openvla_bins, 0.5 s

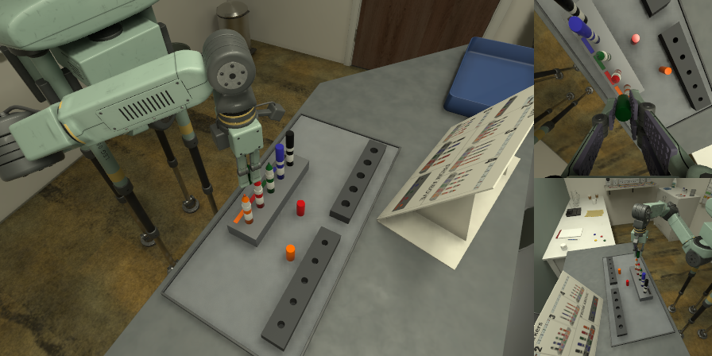R -42 -11 659, 5 62 78, 45 68 -58, 18. Base. Camera 707, -5 -62 -78

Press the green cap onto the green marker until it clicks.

158 96 165 128 128 128 18 128 128 128
